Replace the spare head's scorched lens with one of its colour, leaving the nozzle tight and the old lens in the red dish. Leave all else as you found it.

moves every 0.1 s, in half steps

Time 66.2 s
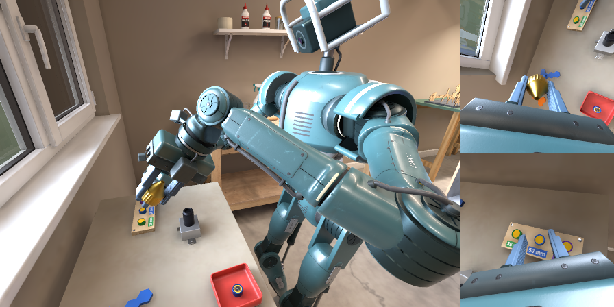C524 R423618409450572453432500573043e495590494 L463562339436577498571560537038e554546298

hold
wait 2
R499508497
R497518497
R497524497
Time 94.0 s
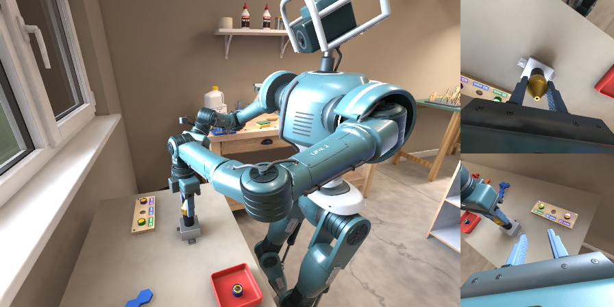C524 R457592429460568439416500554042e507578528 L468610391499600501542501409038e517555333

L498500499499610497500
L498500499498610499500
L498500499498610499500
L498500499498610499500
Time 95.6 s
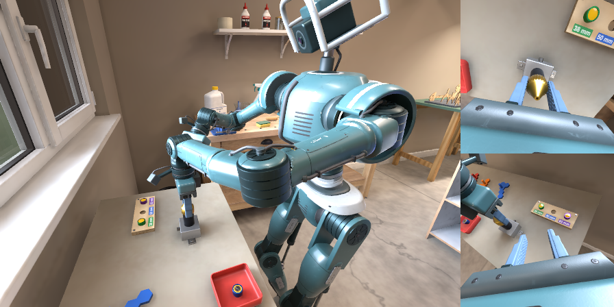C524 R457592429460568439416500554042e507578528 L468610391500600501477499597038e516547333

L503500499498604499500
L503500499498564499500
hold
hold
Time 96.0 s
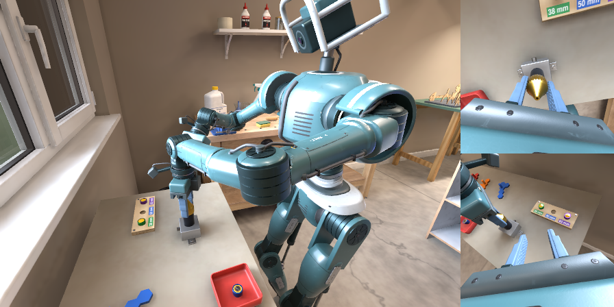C524 R457592429460568439416500554042e507578528 L468610391500600501515499599038e516546333

hold
L501500498497472501510
L503500499497442501509
L503500499497416501500
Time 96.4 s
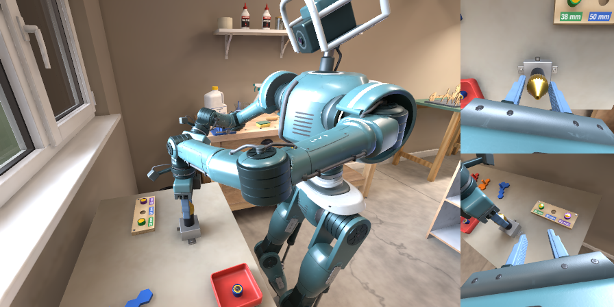C524 R457592429460568439416500554042e507578528 L468610391500600500486500599047e516547333

L500500500500400500500
L497500501500394500500
L498500499499392502500
L500500500499390502500
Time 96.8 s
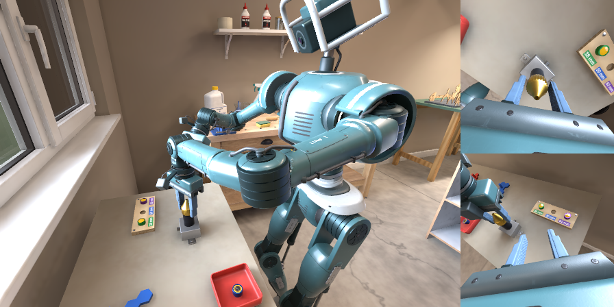C524 R457592429460568439416500554042e507578528 L468610391500600500418500558047e516548333

L500500500500390500500
L500500500502390501500
L500500500501390503500
L500500500499392502500
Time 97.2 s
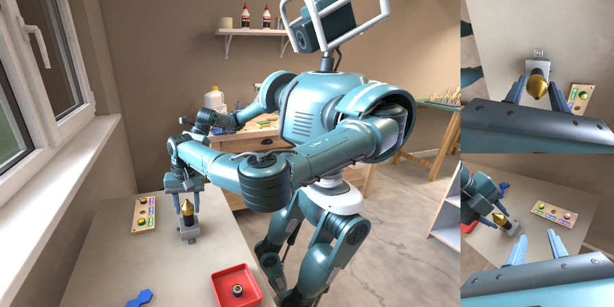C524 R457592429460568439416500554042e507578528 L468610391500600500402500478047e516550333

L500500500499392502500
L500500500500390500500
L502500501500390500500
L499500502499390502500
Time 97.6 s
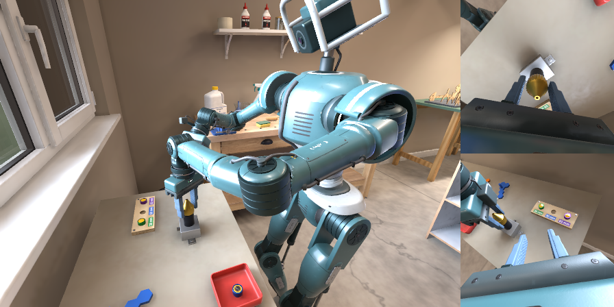C524 R457592429460568439416500554042e507578528 L468610391500600500451500413047e517552333

L500500500499392502500
L500500500499392502500
L500500500501390503500
L500500500501390503500
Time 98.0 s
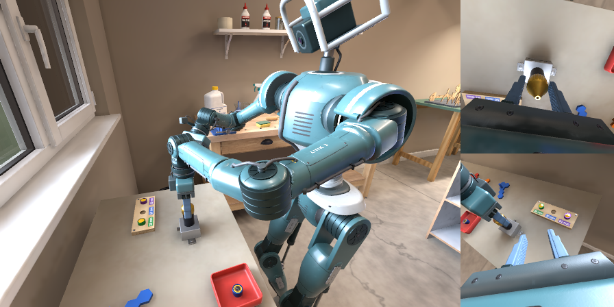C524 R457592429460568439416500554042e507578528 L468610391499600500531500405047e517554333

L500500500500390500500
L499500502500392500500
L499500502499392502500
L500500500499392502500
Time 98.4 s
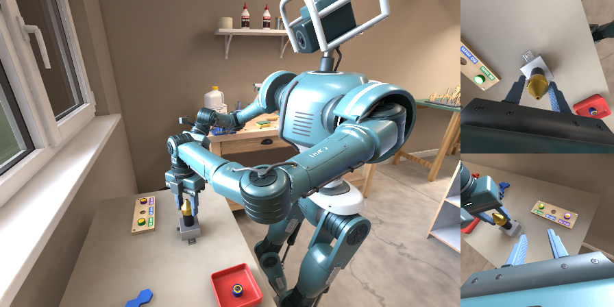C524 R457592429460568439416500554042e507578528 L468610391500600499591500459047e517557334

L502500501502392501500
L500500500502390501500
L500500500500398500500
L500500500500436500500
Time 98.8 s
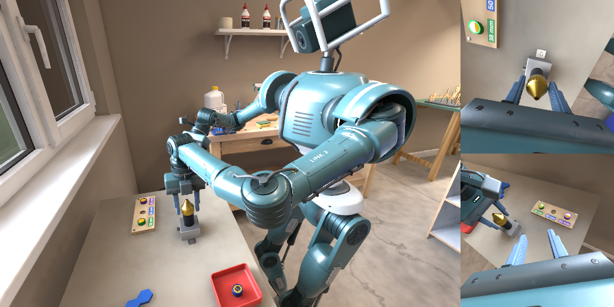C524 R457592429460568439416500554042e507578528 L468610391500600500596500528047e518560335

hold
hold
hold
L500500500500526500460
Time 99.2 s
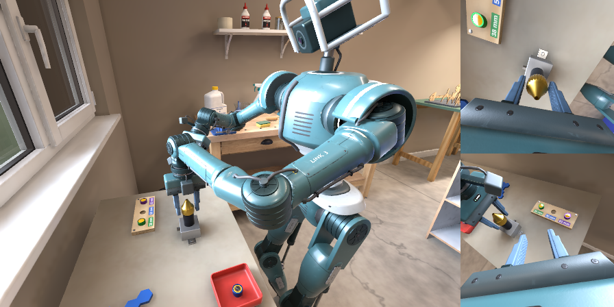C524 R457592429460568439416500554042e507578528 L468610391500600500594499535047e518561335

L500500500500558500460
L500500500500584500460
L500500500498600499462
L500500500498606499500
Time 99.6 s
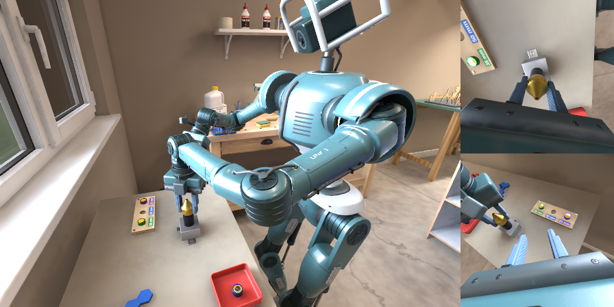C524 R457592429460568439416500554042e507578528 L468610391500600500598500480038e518558334

L500500500501608498500
L500500500499610497500
L498500499499610497500
L498500499499610497500
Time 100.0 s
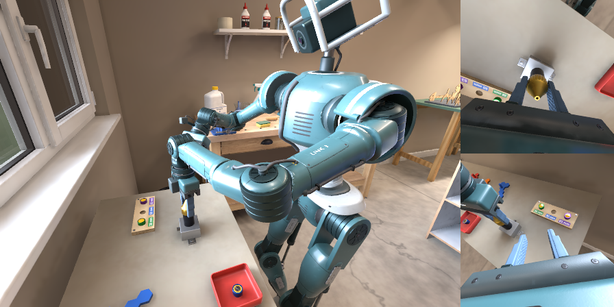C524 R457592429460568439416500554042e507578528 L468610391500600500550500414038e517555333

L498500499498608499500
L498500499498608499500
L498500499498610499500
L498500499498610499500
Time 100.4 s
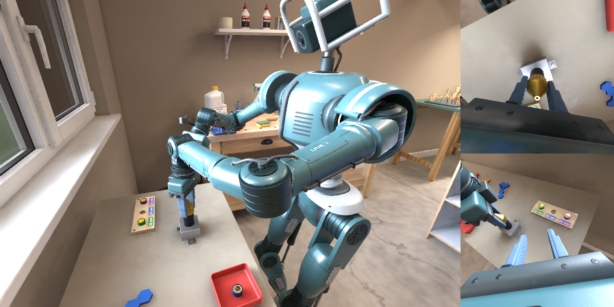C524 R457592429460568439416500554042e507578528 L468610391500600501460501408038e517553333

L498500499498608499500
L498500499498610499500
L500500500498610499500
L500500500498608499500
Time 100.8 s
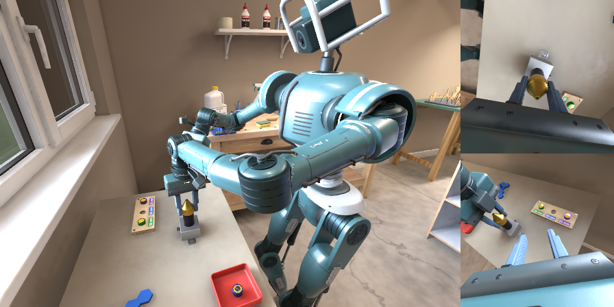C524 R457592429460568439416500554042e507578528 L468610391500600500409500458038e516550333

L500500500500608500500
L500500500501610498500
L500500500499610497500
L500500500499608497500
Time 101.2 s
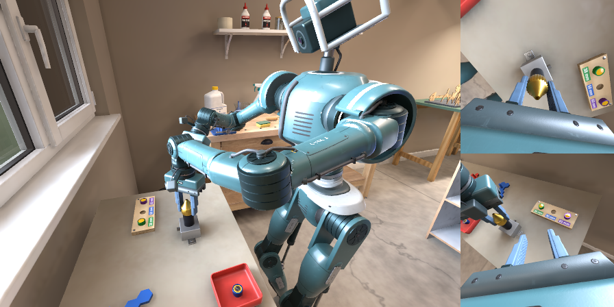C524 R457592429460568439416500554042e507578528 L468610391499600500408499539038e516548333

L500500500499608497500
L501500498499610497500
L501500498499608497500
L501500498499598497500
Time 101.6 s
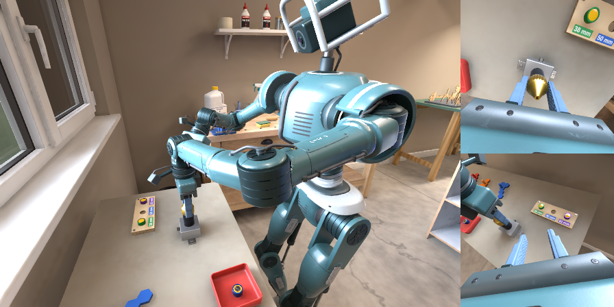C524 R457592429460568439416500554042e507578528 L468610391500600501465499594038e516547332

L501500498498584499500
L501500498498552499500
hold
hold
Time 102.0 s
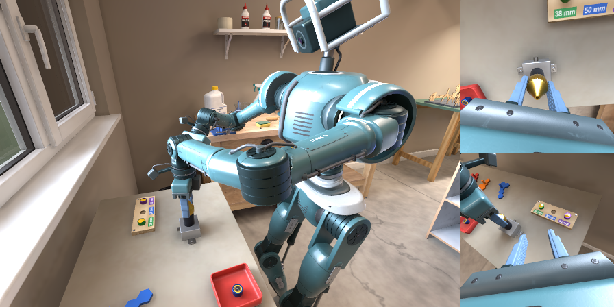C524 R457592429460568439416500554042e507578528 L468610391500600501504499600038e516546333

hold
L501500498498518499500
L501500498498534499500
L501500498498540499500
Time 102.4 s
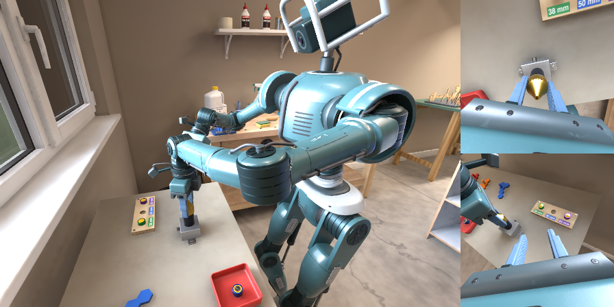C524 R457592429460568439416500554042e507578528 L468610391500600501519499598038e516546333

L501500498498540499500
L501500498498542499500
L501500498498542499500
L501500498498540499500
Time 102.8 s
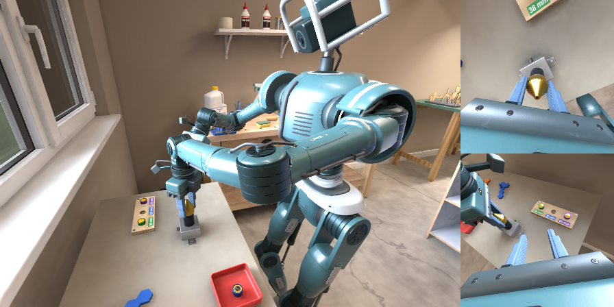C524 R457592429460568439416500554042e507578528 L468610391501600501547499588038e516546333

L501500498497536501500
L499500497497522501500
hold
hold
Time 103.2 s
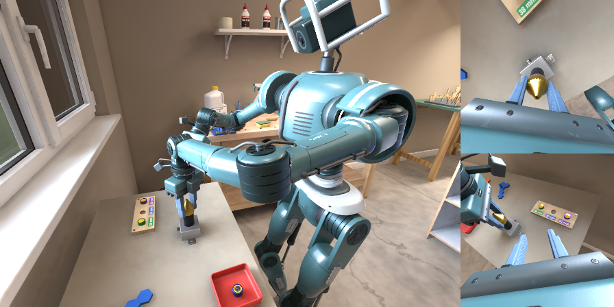C524 R457592429460568439416500554042e507578528 L468610391500600500558499582038e516546333

L501502498500502500524
hold
L500500500
hold
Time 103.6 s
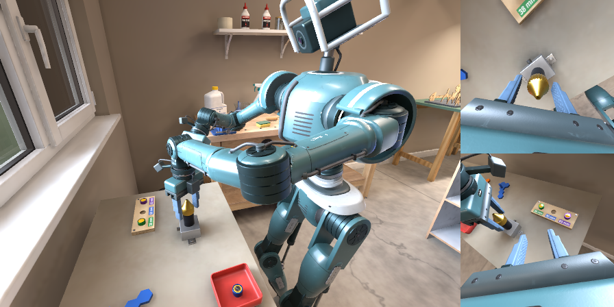C524 R457592429460568439416500554042e507578528 L468610391500600501558499581062e516546333

hold
hold
L500496500
L500476500
L500450500
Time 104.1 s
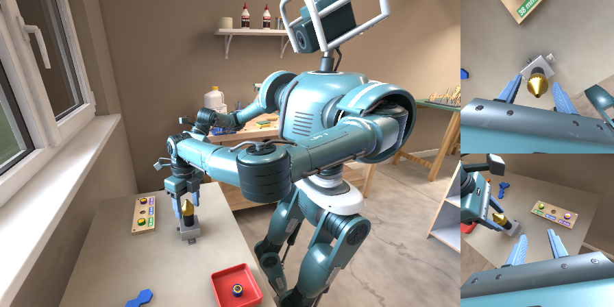C524 R457592429460568439416500554042e507578528 L468608391500600500558500581062e516545332

L504424495500498504500
L507412486501492509500
L516430474505484517500
L525458462506480524500
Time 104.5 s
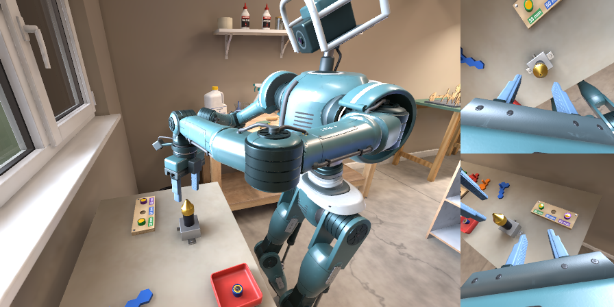C524 R457592429460568438416500554042e507578528 L470592387492600502553503585062e519536326

L529476455509478527500
L529484455510476525500
L529486457512476526500
L529484457512478526500
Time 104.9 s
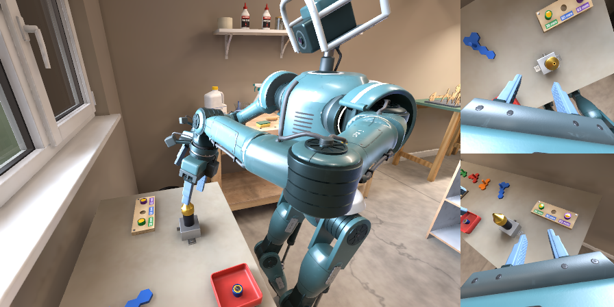C524 R457592429460568438416500554042e507578528 L476587377471596506536505593062e533536311

L529484455514480524500
L526486458514480524500
L521488467510484519500
L514492480508490514500
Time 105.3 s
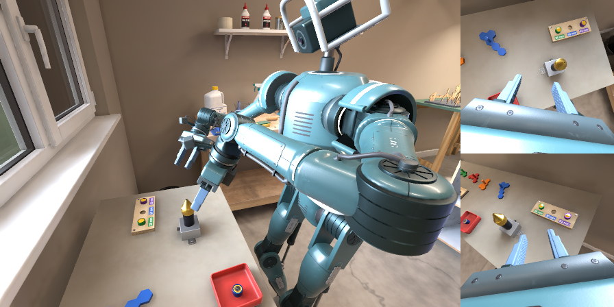C524 R457592429460568439416500554042e507578528 L481584369455589509522502597062e548538300

L506496489504494506500
hold
hold
hold
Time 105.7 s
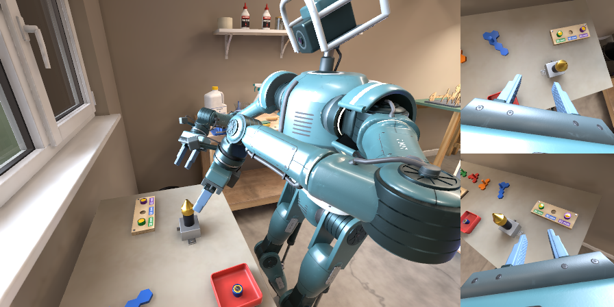C524 R457592429460568439416500554042e507578528 L482583367451587509518500598062e551538299

hold
hold
hold
hold
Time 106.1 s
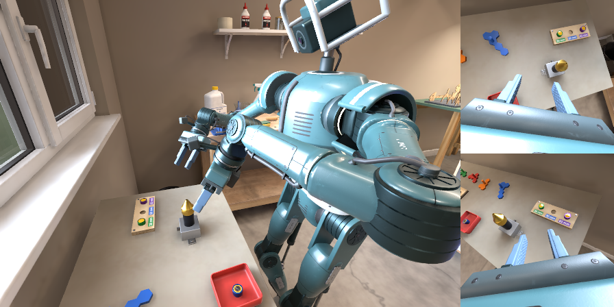C524 R457592429460568439416500554042e507578528 L482583367451587509519500598062e551538299

hold
hold
hold
hold
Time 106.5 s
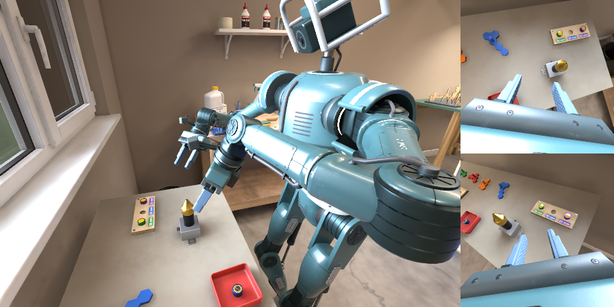C524 R457592429460568439416500554042e507578528 L482583367451587509519500598062e551538299

done
